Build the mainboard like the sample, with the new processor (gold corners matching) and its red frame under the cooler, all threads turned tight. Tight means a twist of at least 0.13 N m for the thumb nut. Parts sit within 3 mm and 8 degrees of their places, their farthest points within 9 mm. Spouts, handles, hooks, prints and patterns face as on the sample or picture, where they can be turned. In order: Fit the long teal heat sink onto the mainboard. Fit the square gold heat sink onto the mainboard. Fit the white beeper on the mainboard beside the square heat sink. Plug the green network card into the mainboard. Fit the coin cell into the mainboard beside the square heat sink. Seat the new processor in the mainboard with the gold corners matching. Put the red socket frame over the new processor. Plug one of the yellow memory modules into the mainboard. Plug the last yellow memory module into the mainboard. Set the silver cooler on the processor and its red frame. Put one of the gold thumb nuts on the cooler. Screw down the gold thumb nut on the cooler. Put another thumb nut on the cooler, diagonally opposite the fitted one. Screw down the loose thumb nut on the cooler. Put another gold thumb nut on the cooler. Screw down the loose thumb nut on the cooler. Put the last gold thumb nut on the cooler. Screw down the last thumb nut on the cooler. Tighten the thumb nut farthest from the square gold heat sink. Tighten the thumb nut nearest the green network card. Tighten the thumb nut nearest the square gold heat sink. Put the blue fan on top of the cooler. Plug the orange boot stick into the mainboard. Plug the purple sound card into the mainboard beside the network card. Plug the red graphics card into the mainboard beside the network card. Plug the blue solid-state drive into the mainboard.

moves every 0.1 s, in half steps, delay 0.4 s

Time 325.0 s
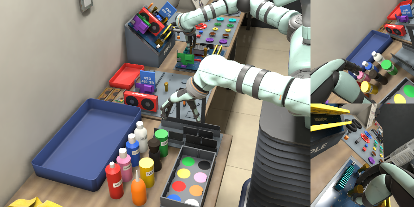C536 R537697642500600500547500589021t513522604i520555605m505556605e599635625 L512654440506600498594494466080t513510603i518411604m503410605e591609388

R496454486500488500500
R491462476500476500500i500501500
R490476469500468500500
R488486465500466500500
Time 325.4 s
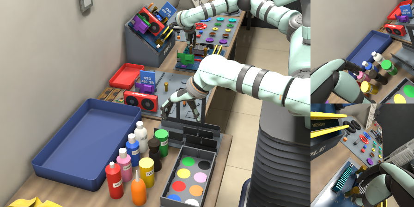C536 R537692642500600500546500589025t513520605i520558605m505558606e600633625 L512654440506600498594494466080t513510603i518411604m503410605e591609388

R486492464500464500500
R486494464500464500500
R488496462500464500500
R488496462500464500500
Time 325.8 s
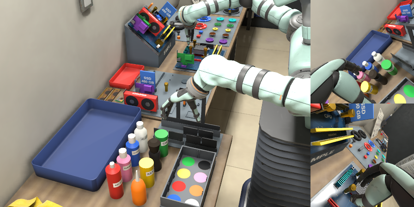C536 R535686636500600500528500596027t513520604i520559605m506559606e601629626 L512654440506600498594494466080t513510603i518411604m503410605e591609388

R488496465499464501500
R488496465499464501500
R486494464500464500500
R486494464500464500500
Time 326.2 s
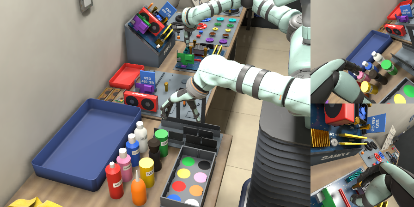C536 R532685628501600501501499600027t513520604i520559605m506559606e602630626 L512654440506600498594494466080t513510603i518411604m503410605e591609388

R486496464500464500500
R486496464497464500500
R488496465497464500500
R488494465500464500500
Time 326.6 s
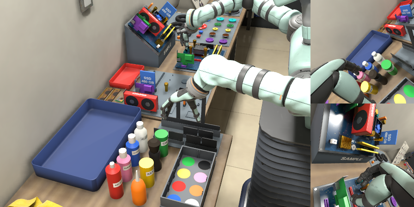C536 R528685620500600501473499596027t513520604i520559605m506559606e603631627 L512654440506600498594494466080t513510603i518411604m503410605e591609388

R488494462500464500500
R486496464499464501500
R488496465499464501500
R488494465500464500500
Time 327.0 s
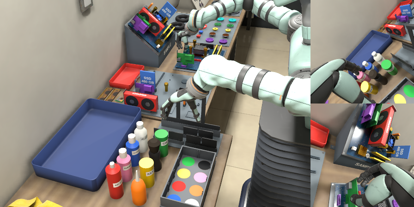C536 R525685612501600500448500585027t513520604i520559605m506559606e603633628 L512654440506600498594494466080t513510603i518411604m503410605e591609388

R486494464500464500500
R486496464499464501500
R486496464499464501500
R488496465500464500500
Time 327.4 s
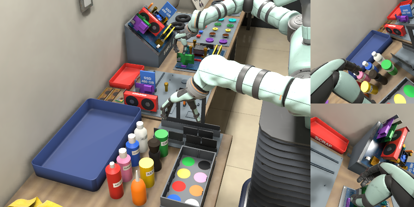C536 R521684604500600500426500568027t513520604i520559605m506559606e603635628 L512654440506600498594494466080t513510603i518411604m503410605e591609388

R488494465500464500500
R486494464499464501500
R486494464499464501500
R488496465500464500500
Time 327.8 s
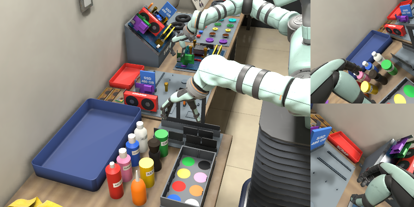C536 R518684596500600501411500545027t513520604i520559605m506559606e602638627 L512654440506600498594494466080t513510603i518411604m503410605e591609388

R488496465500462500500
R486494464499464501500
R486494464499464501500
R489494464500464500500
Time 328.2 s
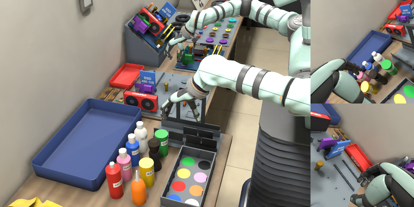C536 R514683588500600501402500518027t513520604i520559605m506559606e600640626 L512654440506600498594494466080t513510603i518411604m503410605e591609388

R488496465500464500500
R486496464499464501500
R486496464499464501500
R488498465500464500500
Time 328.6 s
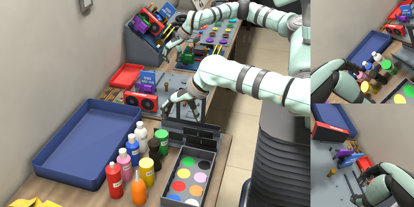C536 R511683580500600501400500490027t513520604i520559605m506559606e597642624 L512654440506600498594494466080t513510603i518411604m503410605e591609388

R488502465500464500500
R488512465500464500500
R489522467500466500500
R493534475500474500500
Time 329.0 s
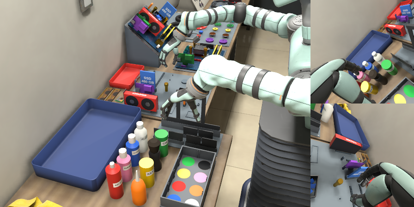C536 R507682572500600500407500463027t513520604i520559605m506559606e592645620 L512654440506600498594494466080t513510603i518411604m503410605e591609388

R496544483500482500500
R499542492499490501500
R501532499
R503518500
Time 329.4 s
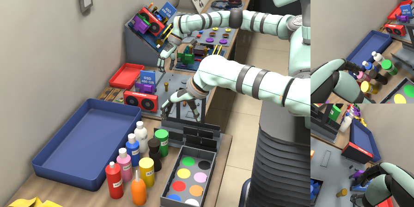C536 R504686564500600500420500441027t513520604i520559605m506559606e587649615 L512655440506600498594494466080t513510603i518411604m503410605e591609388

R503504500
hold
hold
hold
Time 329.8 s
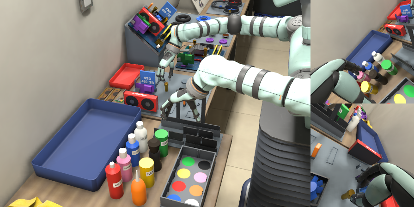C536 R504695563500600500424500436027t513520604i520559605m506559606e585656612 L512654440506600498594494466080t513510603i518411604m503410605e591609388

hold
R503496505
Re499494501
hold
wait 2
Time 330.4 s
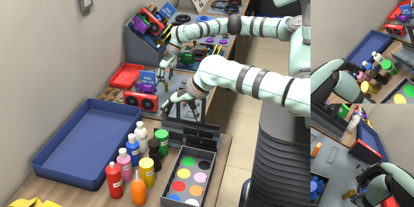C536 R504696563500600500423500436027t513520604i520559605m506559606e585656612 L512655440506600498594494466080t513510603i518411604m503410605e591609388

R503498500
R503506500
R504516501
R501522501
R501522501
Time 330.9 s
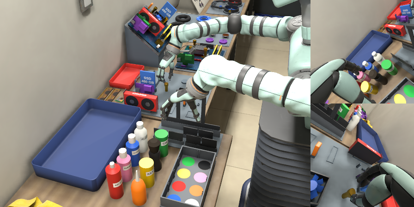C536 R504696563500600500423500436027t513520604i520559605m506559606e586655613 L512654440506600498594494466080t513510603i518411604m503410605e591609388

R504518501
R504512501
R501506501
R501500501
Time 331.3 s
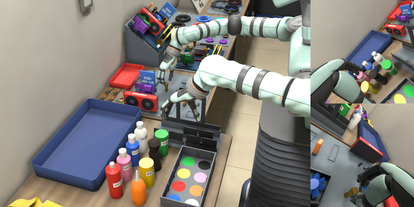C536 R504699563500600500423500436027t513520604i520559605m506559606e586657612 L512654440506600498594494466080t513510603i518411604m503410605e591609388

hold
Rt500503500i500497500m500496500
Rt500505500i500495500m500494500
Ri500495500m500494500
